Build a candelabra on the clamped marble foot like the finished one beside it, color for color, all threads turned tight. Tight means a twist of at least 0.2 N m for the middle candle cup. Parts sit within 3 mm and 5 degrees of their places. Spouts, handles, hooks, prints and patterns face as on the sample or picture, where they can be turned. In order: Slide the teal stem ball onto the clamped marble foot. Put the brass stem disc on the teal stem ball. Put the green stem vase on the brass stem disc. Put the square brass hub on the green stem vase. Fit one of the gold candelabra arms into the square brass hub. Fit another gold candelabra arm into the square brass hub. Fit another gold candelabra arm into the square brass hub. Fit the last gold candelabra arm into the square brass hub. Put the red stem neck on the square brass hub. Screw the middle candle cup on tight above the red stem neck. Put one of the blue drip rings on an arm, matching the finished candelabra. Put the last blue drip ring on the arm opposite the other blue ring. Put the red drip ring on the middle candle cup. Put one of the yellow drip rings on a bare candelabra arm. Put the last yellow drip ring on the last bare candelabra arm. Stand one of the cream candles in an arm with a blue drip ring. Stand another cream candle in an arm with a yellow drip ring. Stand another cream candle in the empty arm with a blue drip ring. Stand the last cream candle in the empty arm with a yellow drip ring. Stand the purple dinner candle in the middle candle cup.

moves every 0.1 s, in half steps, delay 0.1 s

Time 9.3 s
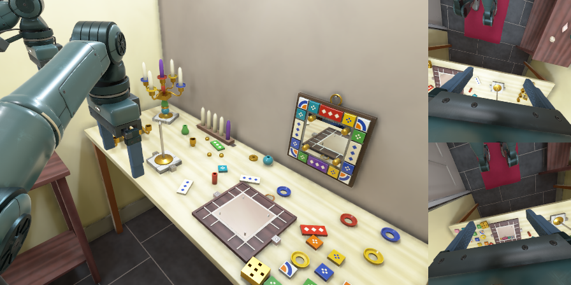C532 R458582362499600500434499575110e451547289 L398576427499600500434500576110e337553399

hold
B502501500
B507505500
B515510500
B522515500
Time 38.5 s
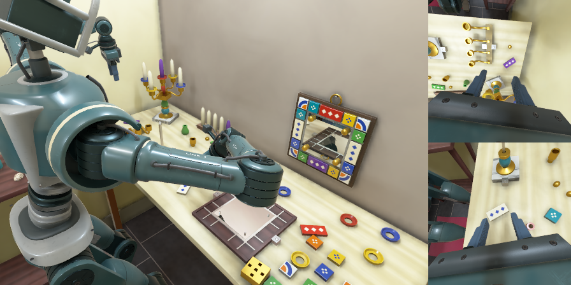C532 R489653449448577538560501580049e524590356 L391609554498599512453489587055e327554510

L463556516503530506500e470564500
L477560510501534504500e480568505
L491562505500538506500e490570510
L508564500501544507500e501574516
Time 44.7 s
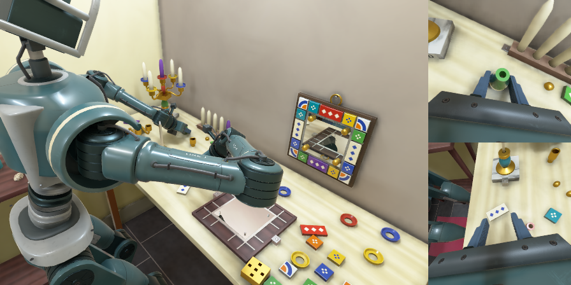C532 R489653449448577538560501580049e524590356 L470676556543565563583500444039e382602526

L501424501e487456512
L500412500
L499416499
L500438500
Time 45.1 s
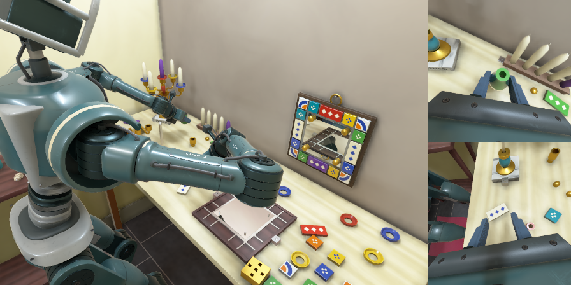C532 R489653449448577538560501580049e524590356 L470658556543565563583500444039e378592529

L501464501
L500484500
hold
hold
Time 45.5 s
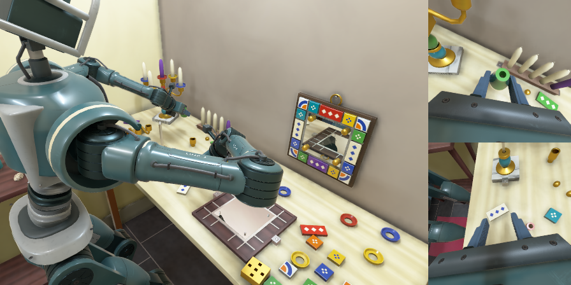C532 R489653449448577538560501580049e524590356 L470653556543565563583500444039e377590529

hold
B496500500
B483499500
B467499501
B456499501
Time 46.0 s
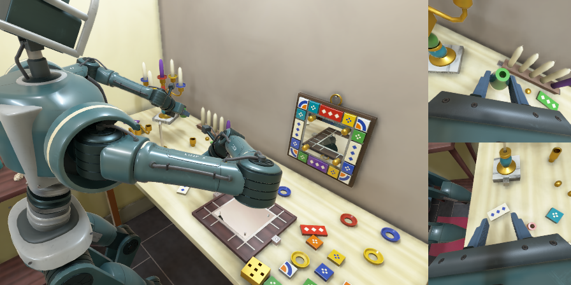C532 R486653446448577538560501580049e519590351 L467654554542565563583500444039e372590524

B452499501
B459499501
B472499501
hold
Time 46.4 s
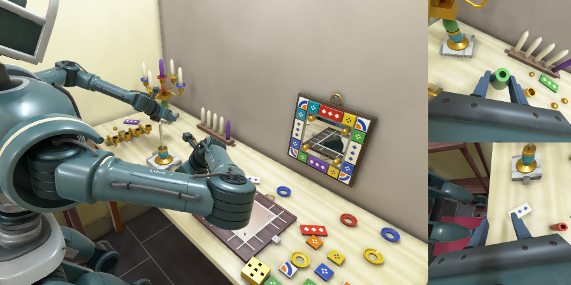C532 R472653433448577538559501580049e506590339 L452653540543564563583500444039e359590512

hold
hold
hold
hold
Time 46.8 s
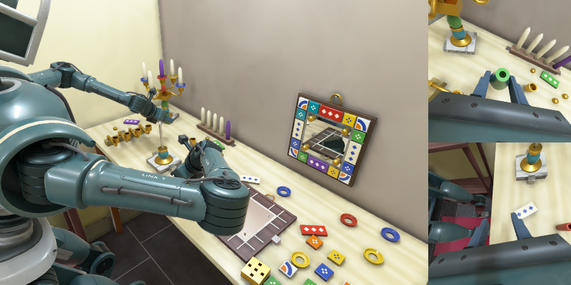C532 R471653433448577538559501580049e506590340 L452654540542565563583500444039e359590512

hold
hold
L500490492500502500500
L499476482500506500500
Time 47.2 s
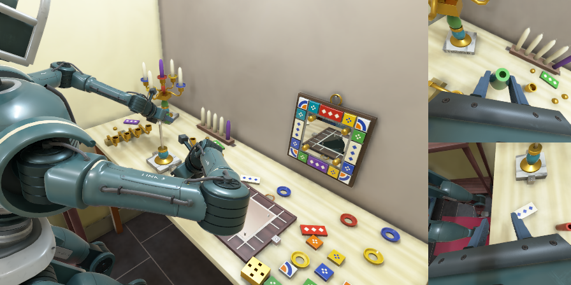C532 R471653433448577538559501580049e506590339 L452653540543565563583500444039e358590513

L502458463500520500500
L505442446500534500500
L506430429500544500500
L506426415500552500500
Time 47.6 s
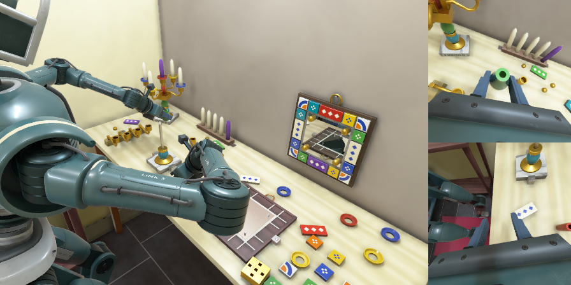C532 R471653432448577538559501580049e506590339 L452643531553565555571500430039e351584513

L505424405500556500500
L504430401500554500500
L503436397500552500500
L503448400500548500500
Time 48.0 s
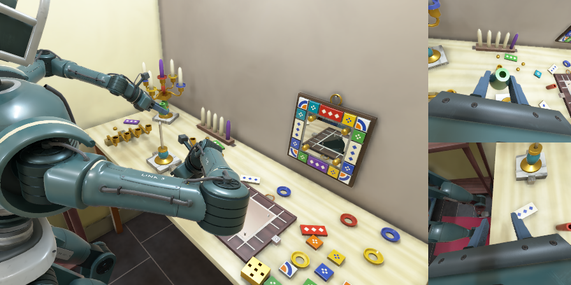C532 R471653432448577538559501580049e506590339 L453627510571564529538500408039e342577512

L502466414500532500500
L500486432500516500500e511486500
L500508459
L501520483
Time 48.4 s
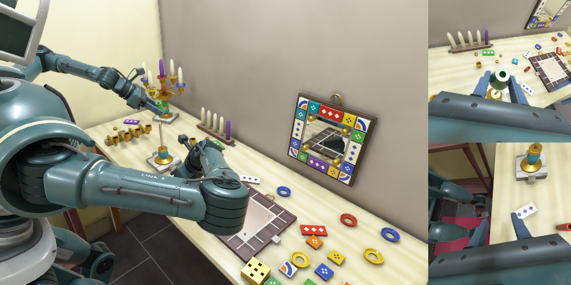C532 R471653432448577538559501580049e506590340 L453621493575564515519501402039e343574512

L500520497
L500512500
hold
hold
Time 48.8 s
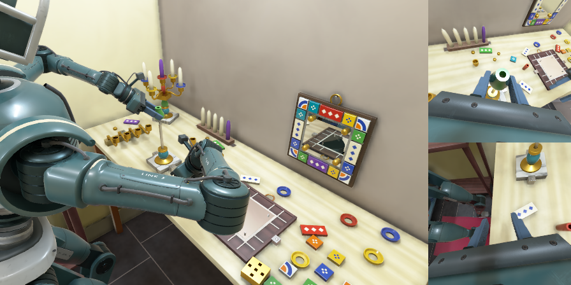C532 R471653432448577538559501580049e506590340 L453625492575564515519500402039e344576512

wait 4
L501500501
hold
hold
hold
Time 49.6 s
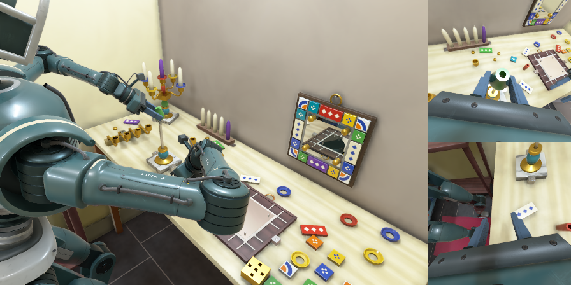C532 R471653432448577538559501580049e506590340 L453625492575564515519500402039e344576512

L499508499
L499518499497500500500
L500524500
L499524501
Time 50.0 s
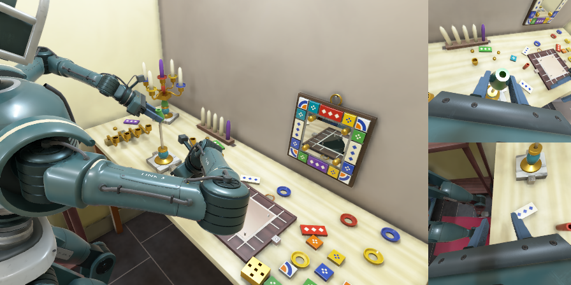C532 R471653432448577538559501580049e506590340 L453628492575565514519499402039e344577512

L500524500
L500528500
L500548500
L500568500
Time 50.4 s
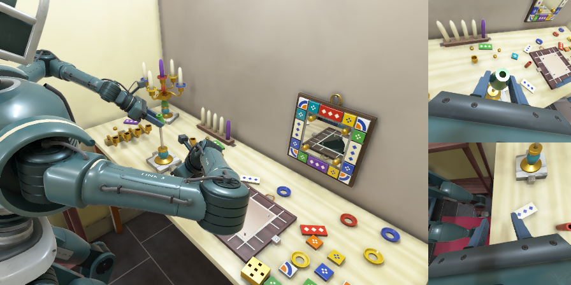C532 R471653432448577538559501580049e506590340 L453635492575565514519499402039e345581513

L499578501
L499582501
L500576500
L500562500
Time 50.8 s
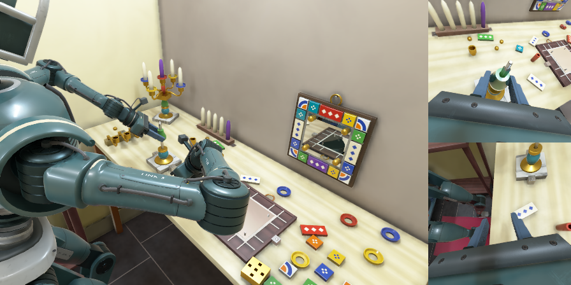C532 R471653432448577538559501580049e506590340 L453652492575565514519499402039e347590512

L500540500
L500520500
L500508500
hold
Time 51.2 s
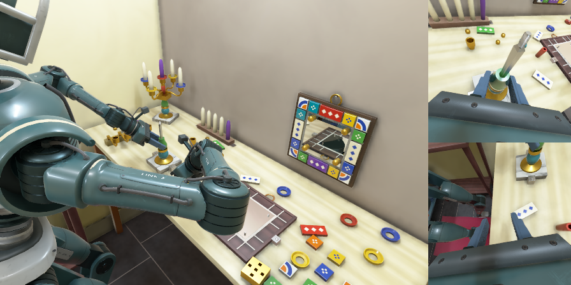C532 R471653432448577538559501580049e506590340 L453658492575565514519499402039e348594512

hold
hold
L500500500500500500510
hold
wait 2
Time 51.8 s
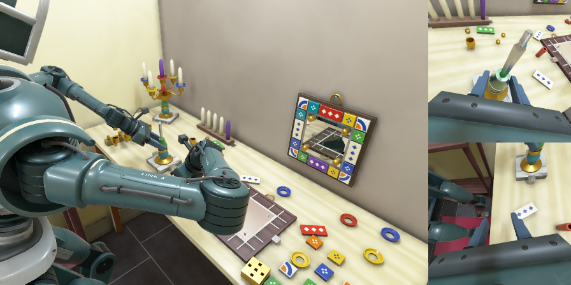C532 R471653432448577538559501580049e506590340 L453658492575565514519499402049e348594512

R501500499 L497500500
R509500489 L490492498
R519502477 L482482498
R539504456497502497500 L466470501501496504500
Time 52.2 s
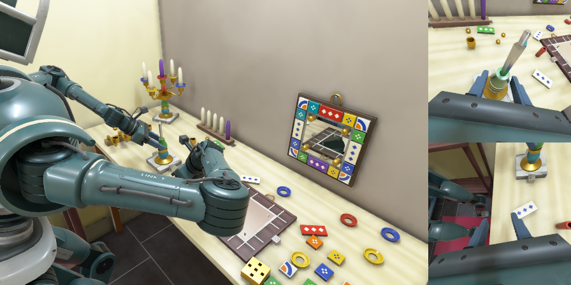C532 R473653430448577538559501580049e506590337 L451657491575565514519499402049e346593512

R558504436495502494500 L450462511498490510500
R573502419495502491500 L434462528493476522500
R580502410495504491504 L420468546487462533500
R583504407492504491500 L410478556483454540500
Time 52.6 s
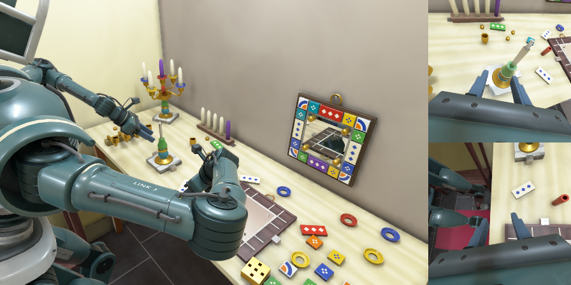C532 R488654413453581536561500579049e502587322 L437649497561576522536499407049e337584511

R583502407492504491511 L407486561478450542500
R583502407493504490500 L405490565473448541500
R583504407492502491508 L410492561472450537500
R585506406491502490500 L420494555478462529500
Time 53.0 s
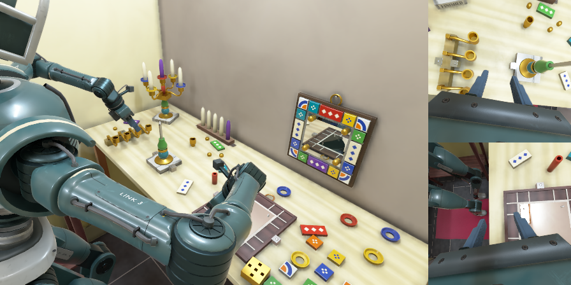C532 R506654393460585533563500577068e497585310 L417646511527593523567499426049e330579509

R585510406491504490505 L434496547484476518500
R582518409492504491500 L453498532493488507500
R580526410493504493500 L468500521
R567540425496502496500 L485500511
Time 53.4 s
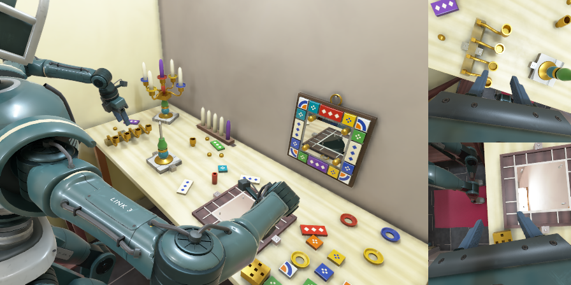C532 R524658373466590529566500575073e494585305 L406646518518597519575499434049e323579507

R550552445497500497500
R528550469e512504516
R510540488e509504513 Le504494502
R504524499
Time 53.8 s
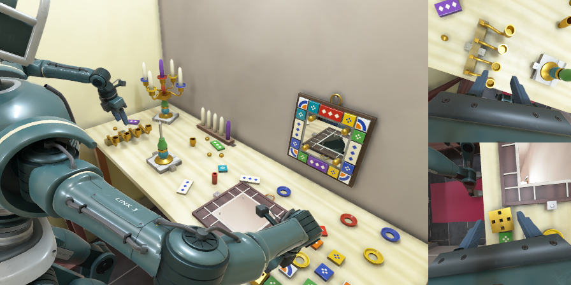C532 R532668365467590528566500575073e495586308 L406646519517597519575499434049e322579506

R500516500
hold
hold
hold
R500518500
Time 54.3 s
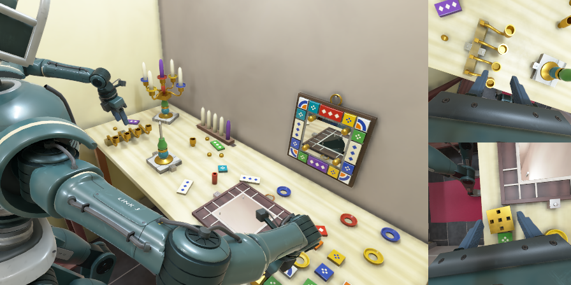C532 R532670365468590528566500575073e496587309 L406645519517597519575499434049e322578506

R500536500501502499500
R499540499
R500532500
R500520500499500499500
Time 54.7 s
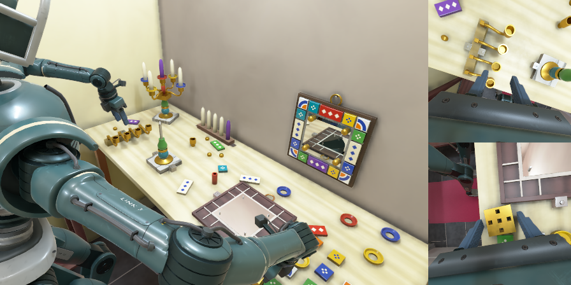C532 R532677365468590529566499575073e497589311 L406645519517597519575499434049e322578506

hold
hold
R500498500500500500479
hold
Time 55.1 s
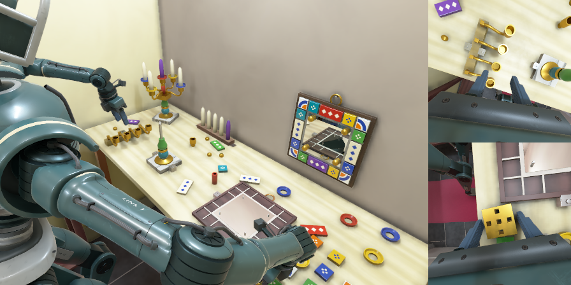C532 R532678365469591528566500575073e497590311 L406645519517597519575499434049e322578506

hold
hold
hold
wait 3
R500486500
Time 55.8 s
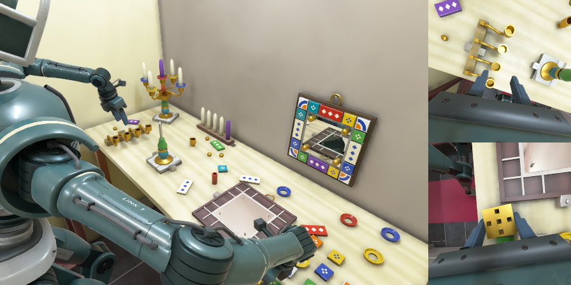C532 R532678365469591528566500575058e497590311 L406645519517597519575499434049e322578506

R500470503
R494440514
R485416525
R473404544
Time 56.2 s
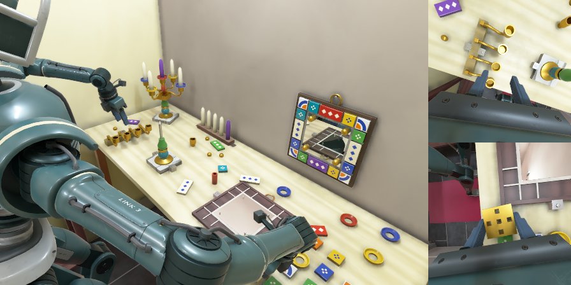C532 R530667367469591528566500575058e495586307 L406645519517597519575499434049e322578506

R461408563501502501500
R453416579
R447426584500502500500
R442434591500504500500e517488525
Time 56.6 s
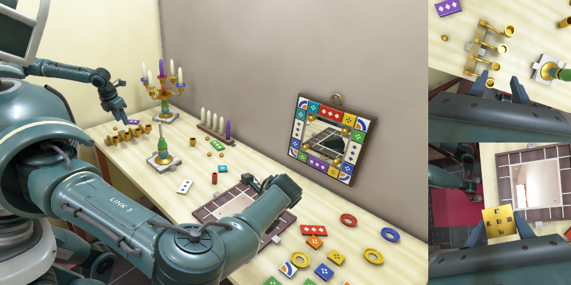C532 R520649383469591528567500574058e495583307 L406645519517597519575499434049e322578506

R442440594501504501500e523484533
R441444595501504501500
R441448595
R438452598501504501500
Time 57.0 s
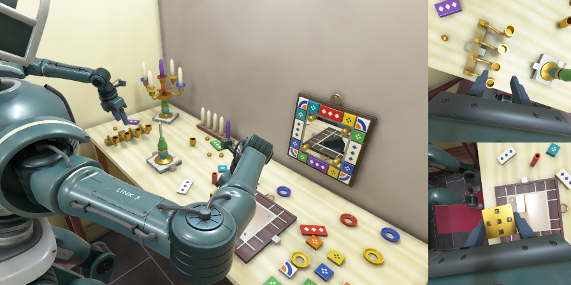C532 R507637404470591529569500572058e500580317 L406645519517597519575499434049e322578506

R439458597
R438460601500504500500e526482579
R436460602500504500500e523476587
R436464599500504500500e517476593
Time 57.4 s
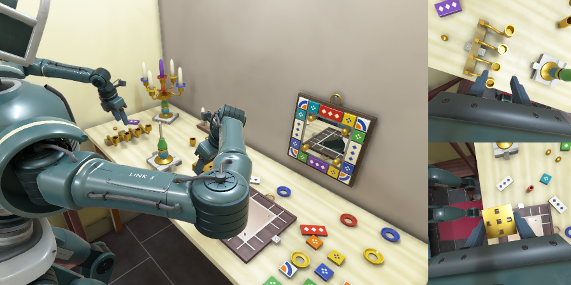C532 R493629426470591529571501570058e506577334 L406646519517597519575499434049e322578506

R438466598501504501500
R438470601501504501500
R438470604
R438474601501504499500
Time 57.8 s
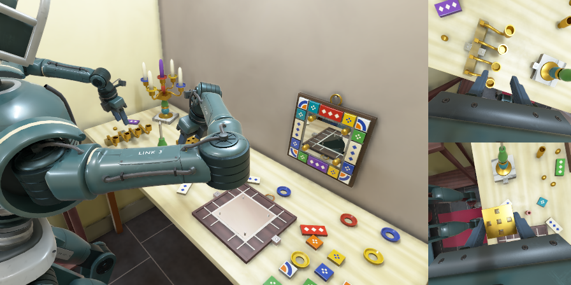C532 R479623448470591530573501569058e507573357 L406646519517597519575499434049e322578506

R435476603e479478607
R436480602501504501500e470482606
R435482603e460486607
R436486602e452490604
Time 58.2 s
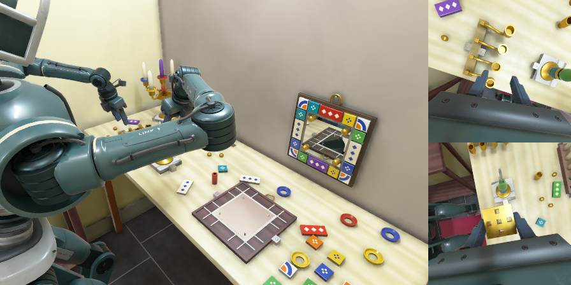C532 R465619470471591530574502567058e501569380 L406646519517597519575499434049e322578506

R436492602501502499500
R444502593
R454514575
R473520547
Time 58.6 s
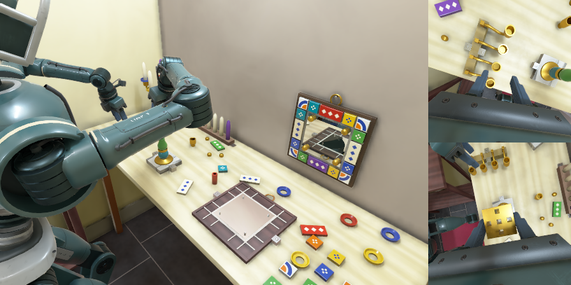C532 R452620490471591530575501566058e488570400 L406646519517597519575499434049e322578506

R491524522
R501518507
R503510500
hold
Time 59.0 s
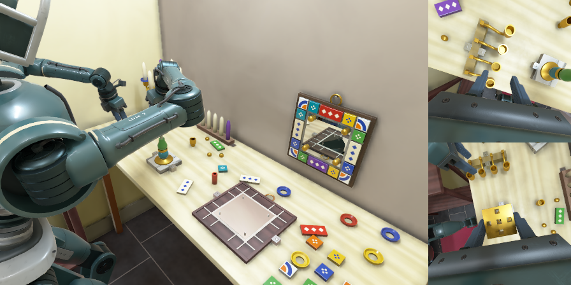C532 R450624493471591531575501566058e486572403 L406646519517597519575499434049e322578506

hold
R501498499
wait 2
R500508500
R499518499
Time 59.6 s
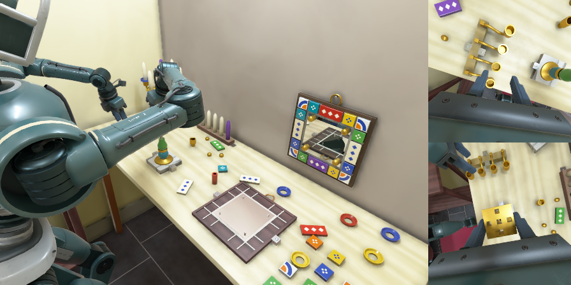C532 R451624493472591531575501566058e486573403 L406646519517597519575499434049e322578506

R499522499
R501520499
R501520499
R500522500
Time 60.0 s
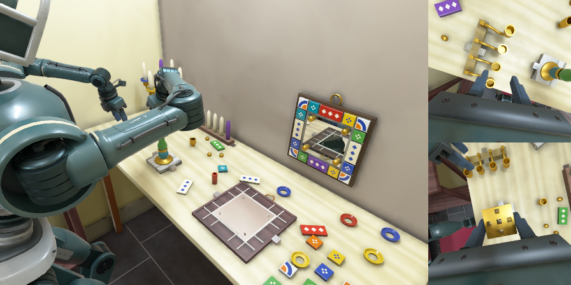C532 R451630493472591531575501566058e486576403 L406646519517597519575499434049e322578506

R500536500
R499552499
R500562500
R500558500
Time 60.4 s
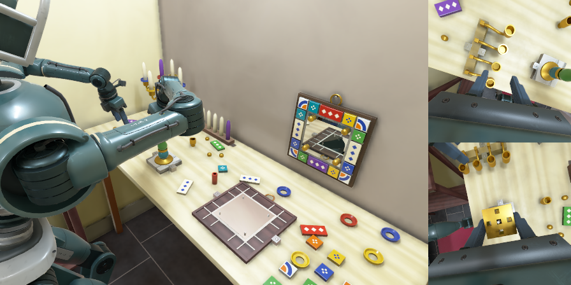C532 R451639493471591531575501566058e486582404 L406646519517597519575499434049e322578506

R500540500
R500518500
R500504500
hold
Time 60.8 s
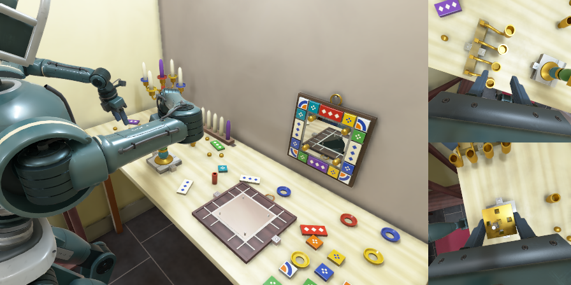C532 R451647493472591531575501566058e486585404 L406645519517597519575499434049e322578506

hold
R499502499500500500510
R499502499500500500509
hold
hold
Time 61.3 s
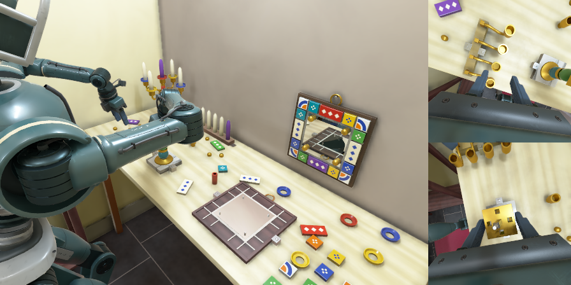C532 R450647493472591531575501566067e486585404 L406646519517597519575499434049e322578506

R503494497 L501502507500498500500
R506480495 L503504519501492501500
R516460482 L509506533504474499500
R528446463 L511508550507452496500
